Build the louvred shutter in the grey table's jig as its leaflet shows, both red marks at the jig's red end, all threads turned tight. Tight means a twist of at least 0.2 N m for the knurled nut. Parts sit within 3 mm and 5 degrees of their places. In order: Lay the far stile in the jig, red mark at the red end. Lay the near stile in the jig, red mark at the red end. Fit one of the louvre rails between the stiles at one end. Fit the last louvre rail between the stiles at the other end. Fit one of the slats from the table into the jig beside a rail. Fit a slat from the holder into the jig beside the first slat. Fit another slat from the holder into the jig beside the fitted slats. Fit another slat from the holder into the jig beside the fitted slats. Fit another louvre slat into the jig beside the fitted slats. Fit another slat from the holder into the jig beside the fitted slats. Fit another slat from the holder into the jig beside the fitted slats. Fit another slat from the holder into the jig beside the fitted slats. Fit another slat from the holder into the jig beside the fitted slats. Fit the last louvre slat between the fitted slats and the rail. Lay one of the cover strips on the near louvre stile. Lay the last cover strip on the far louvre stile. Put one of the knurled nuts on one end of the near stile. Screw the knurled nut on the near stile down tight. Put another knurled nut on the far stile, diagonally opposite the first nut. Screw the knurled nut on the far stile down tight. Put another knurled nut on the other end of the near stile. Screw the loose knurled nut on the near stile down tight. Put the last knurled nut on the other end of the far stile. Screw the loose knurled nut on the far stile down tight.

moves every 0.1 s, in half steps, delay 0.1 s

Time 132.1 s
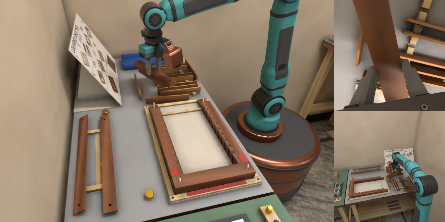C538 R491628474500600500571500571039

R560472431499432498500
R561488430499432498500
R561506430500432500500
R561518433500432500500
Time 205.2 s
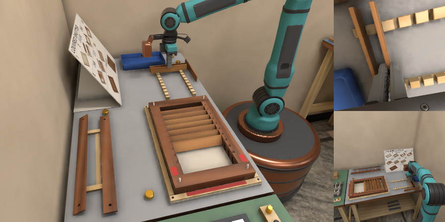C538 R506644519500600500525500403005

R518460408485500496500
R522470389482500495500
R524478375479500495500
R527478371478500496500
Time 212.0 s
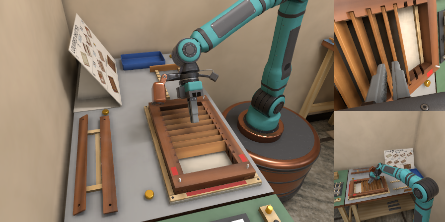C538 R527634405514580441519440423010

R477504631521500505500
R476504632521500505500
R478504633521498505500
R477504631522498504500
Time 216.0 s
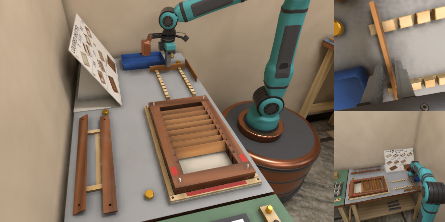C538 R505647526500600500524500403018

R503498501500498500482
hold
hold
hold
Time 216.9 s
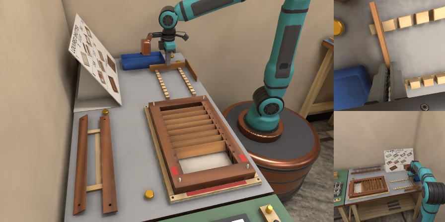C538 R505644526500600500525500403005

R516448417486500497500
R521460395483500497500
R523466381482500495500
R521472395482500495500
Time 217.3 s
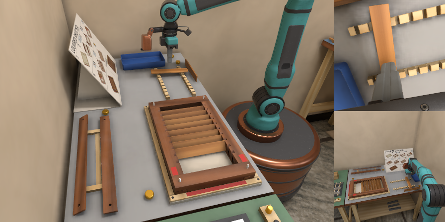C538 R508635512502600493525493403000

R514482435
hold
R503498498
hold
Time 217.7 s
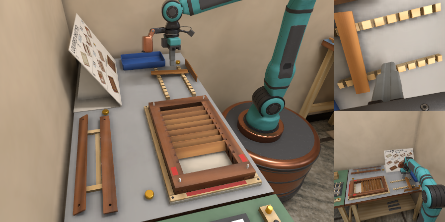C538 R510632498504599486525486404000

R501500502500500500500
R501504512503502501500
R497512524508506502540
R495522542513510501540
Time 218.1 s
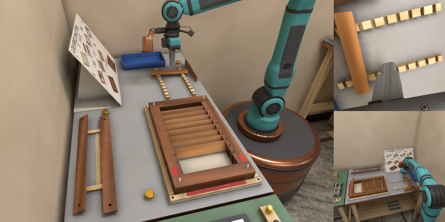C538 R510632499504599486525486404000

R492530553516512502540
R491536562517512503521
R491534559517512503500
R495530547513510501500
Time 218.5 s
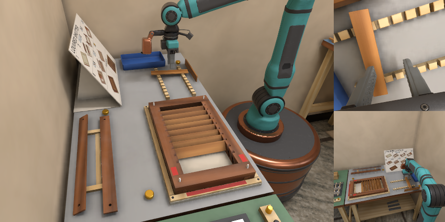C538 R508638508502600495518494402044

R498522530510506501500
R500512514
hold
hold
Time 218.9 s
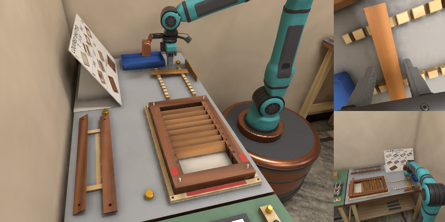C538 R507643515501600501513501401044

hold
R502506499
R502514499
R503524501
R503526501
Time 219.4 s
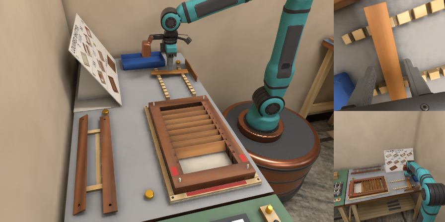C538 R507644515501600501513501401044

R503526501
R500520500
R500512500
R503504501500502500460
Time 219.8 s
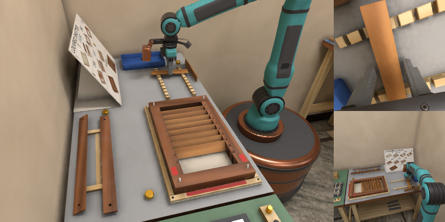C538 R508649515501600501513501401044

R503498501500502500460
R503496501500500500466
hold
R502496499
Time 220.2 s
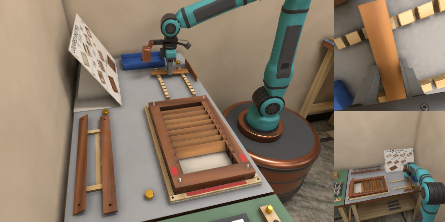C538 R508650515502600501513501401033

R501482497
R503466493
R505454479497490499500
R510454462494478499500
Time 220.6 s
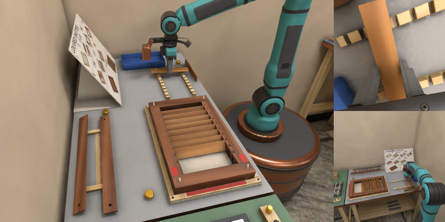C538 R508646514502600501513501401033

R514464438489460498500
R519476420485444496500
R521482406483434492500
R522484401482432491500
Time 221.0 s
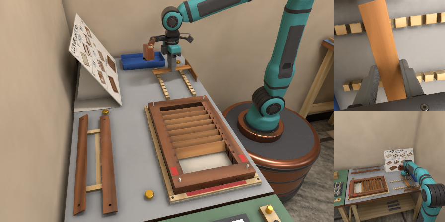C538 R510640502504600496541494409033

R525484397482430488500
R527484397483430485500
R527484397484430484500
R527484400486432483500
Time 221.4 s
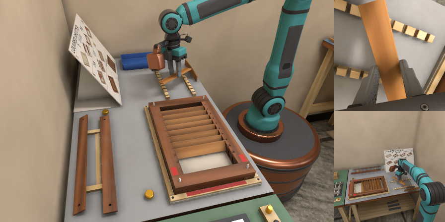C538 R514637483515598490576482437033

R528486402491432482500
R528486402492430481500
R528488402494430480500
R526490403495430479500
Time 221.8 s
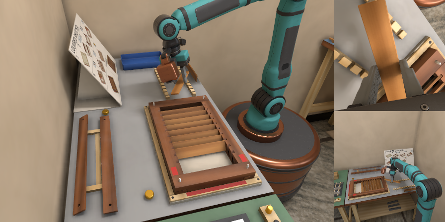C538 R519635465529595495593470478033

R526492406497432478500
R524492407500430478500
R524494407503430479500
R522496408507430481500
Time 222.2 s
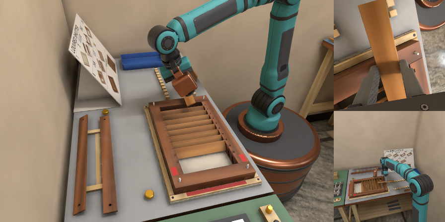C538 R524634447541591510589458520033

R524496409509432482500
R522498411509432482500
R519500410510432483500
R517500411512432485500
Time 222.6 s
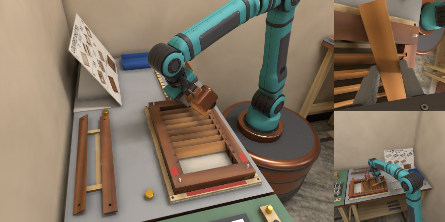C538 R527634429541585534566447553033

R515500411515432487500
R513502412517430489500
R512504410518430491500
R512504410518430495500
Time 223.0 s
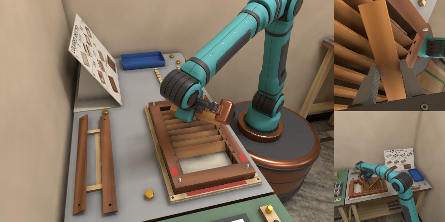C538 R530634412526577558532437570033

R511502408519432497500
R511502408519432499500
R507502413517436500500
R506502423516444502500
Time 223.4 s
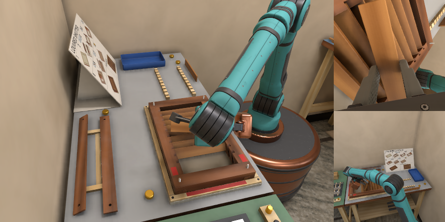C538 R531635395498569573498427569033

R507508442510462501500
R508514461506480501500
R505512482
hold
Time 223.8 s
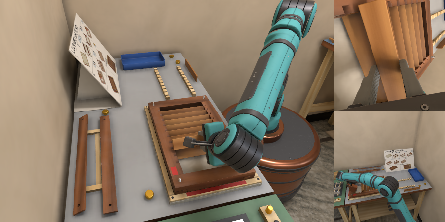C538 R532638384481564575484423562033

hold
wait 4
R501496504
hold
hold
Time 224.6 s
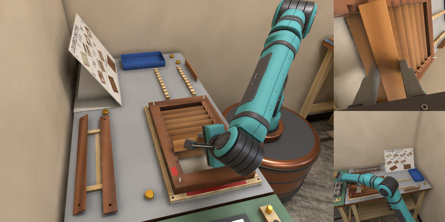C538 R532638384481564575484423562033

hold
R501498502499496496500
R501500502498494494500
R503502501
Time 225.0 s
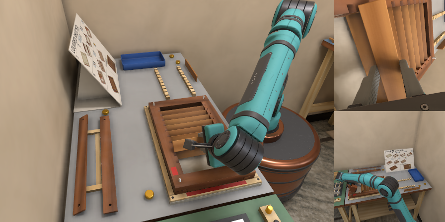C538 R532638384481564574482423562033

R505504497499498498500
R504506495
R503506493
R499504496
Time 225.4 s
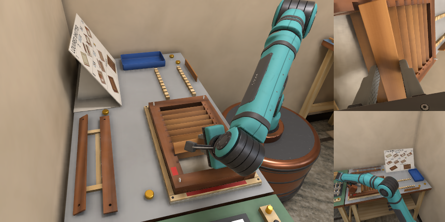C538 R533639383480565574481424562033

R497500499
R494496502
hold
R498498501501502502500
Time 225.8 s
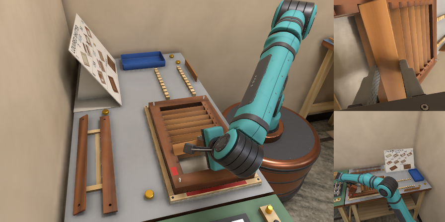C538 R532640382481565573480424562033

R502500499501502504500
R502502499499504506500
R503502498498504504500
R503502498
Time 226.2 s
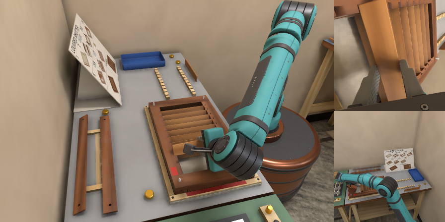C538 R532640382481565574483424562033

R504502499
hold
hold
hold
R502502499
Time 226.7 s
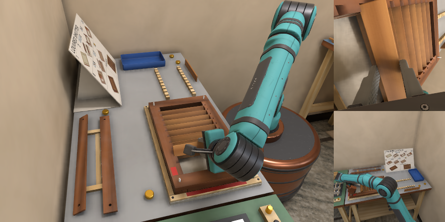C538 R532641381481565574484424563033

R504506495
R504510492
R504510492
R504510492
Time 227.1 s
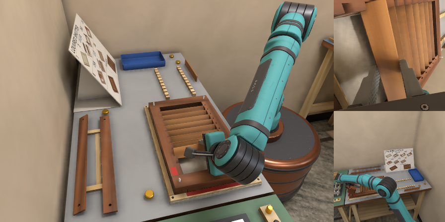C538 R533643380481565574484424563033

R503508493500500500510
R502504496500500500504
R502500499
R503496498
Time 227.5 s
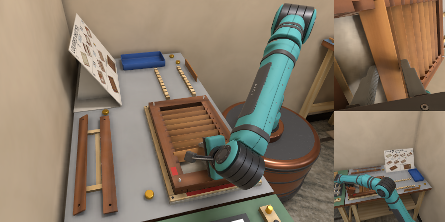C538 R533644379481565574484424562037

R503492498
R502492496
R502490496
R503490493
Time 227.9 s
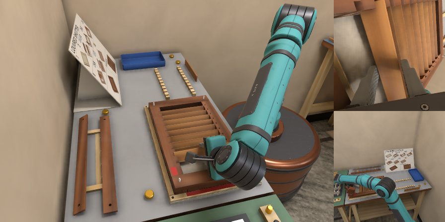C538 R533644378481565574484424562037

R505486489
R509478482
R511472473
R510470472
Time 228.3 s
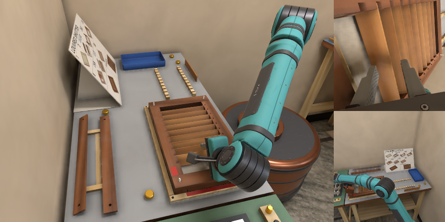C538 R534641375481565574484424563037

R507472474
R504482485
R504490495
hold
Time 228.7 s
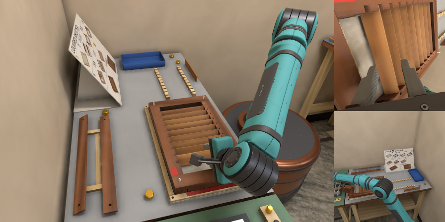C538 R535637370481565574484424563037

hold
hold
R502494518497504499500
R502490539493510500481
R504484567490520499500
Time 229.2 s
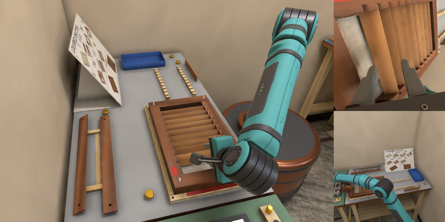C538 R535637372482565574484424563036

R504480589486526497500
R507476606482530498500
R505472619480534499500
R508470623480536499500
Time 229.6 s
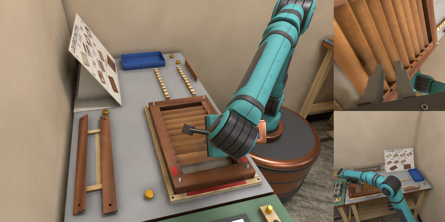C538 R536634389495572569495431572018

R505472622481536501500
R505472622479536502500
R503474623481536503500
R503476623481536503500
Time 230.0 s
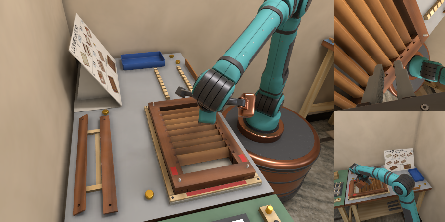C538 R537629412509581559514441579018

R503482623482536505500
R503486623480536506500
R503488623481536508500
R500492623482536509500
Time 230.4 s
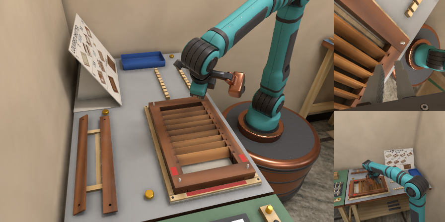C538 R537626435519588544535452580018

R500498623482536509500
R499502624483536511500
R499506624485538513500
R499510624486536514500
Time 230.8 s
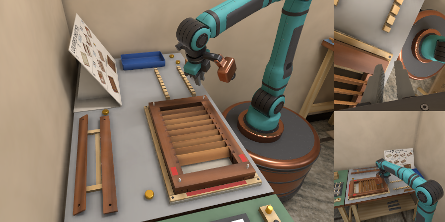C538 R537627458522593529556463574018

R499514624486536514500
R499518624487536516500
R498522622487536516500
R495524621490534517500
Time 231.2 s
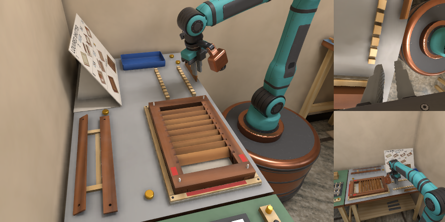C538 R537630481519597515576476561018

R495526621491534518500
R494526624493536519500
R496524623493536519500
R495524614495532518500
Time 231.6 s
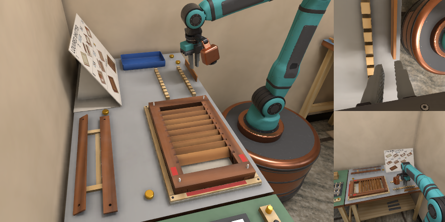C538 R536635504510599504590489543018

R494522603497528517500
R495520578497522514500
R499516552498514508500
R501510526501508504500
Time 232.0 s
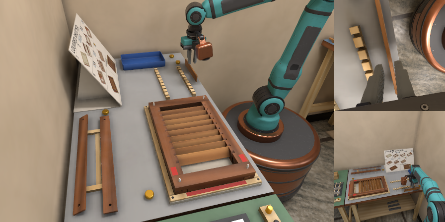C538 R535640521501600499596499526018

hold
hold
R500498500
hold
hold
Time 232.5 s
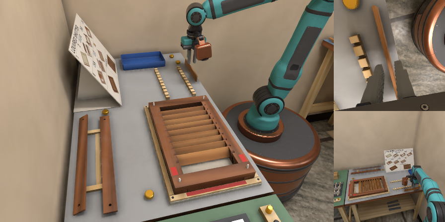C538 R535641523500600500597500524018

hold
R502498499
R503498498
hold
R502498499
hold
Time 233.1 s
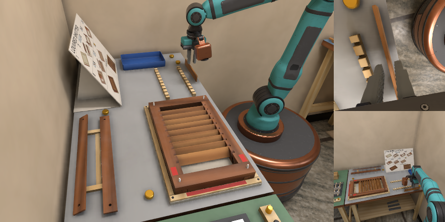C538 R535641523500600500597500524018

hold
hold
R502506499
R502514499
R500524500
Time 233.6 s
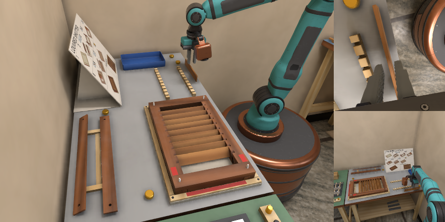C538 R535641523500600500597500524018

R500526500
R502526499
R503520501
R503512501
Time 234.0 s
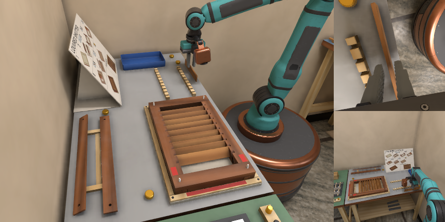C538 R534646523500600500597500524018

hold
hold
R502498499498500501482
hold
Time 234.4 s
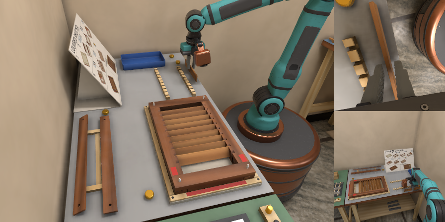C538 R534648523500600500597500524018

hold
hold
R501494502
R502480499
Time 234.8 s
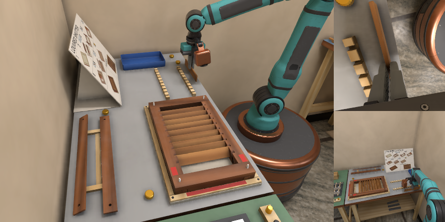C538 R534648523500600499597500524005

R501464494
R503452479502504499500
R503450462502510496500
R503454433503522491500
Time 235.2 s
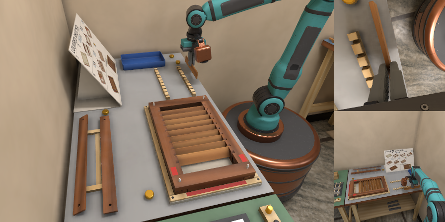C538 R535641521500600500597500523005

R504460408502532484500
R503464390500538483500
R505464381499538481500
R505464379498538482500
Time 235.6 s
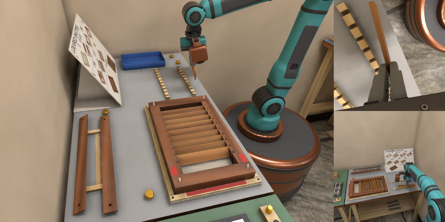C538 R535634503509600501600491502005

R504464377496540483500
R504466377495540482500
R506470376495540482500
R505474374493540483500
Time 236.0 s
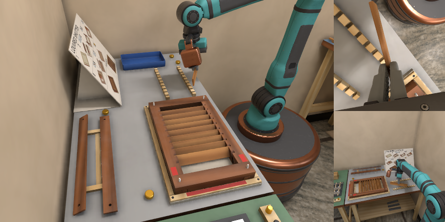C538 R535628481520598496595479478005

R505478374492540484500
R503484375489540483500
R503490375489540483500
R502494374489540483500
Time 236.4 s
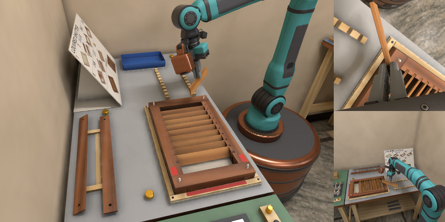C538 R536624457528595486584469455005

R501498372487540485500
R499502373487540487500
R499508373487540487500
R499514373485540488500
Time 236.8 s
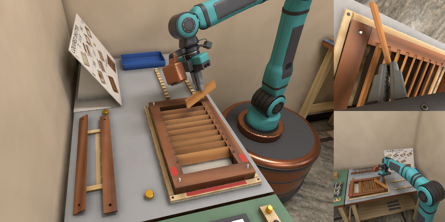C538 R535624433531591472567458439005

R499518373483540490500
R497520374483540490500
R497520374482542491500
R495522374482542491500
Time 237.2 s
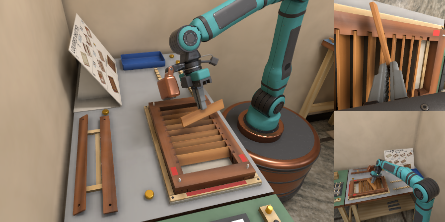C538 R535628409529585457546448428005

R496522375481540493500
R495520385482538495500
R495518400485534496500
R498518429489522498500
